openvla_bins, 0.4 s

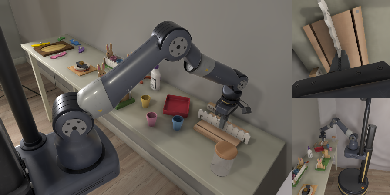R 333 119 932, -1 82 57, -71 39 -58, 4. Base. Camera 1501, 2 -83 -56

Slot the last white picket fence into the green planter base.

114 86 107 128 128 128 1 128 128 128
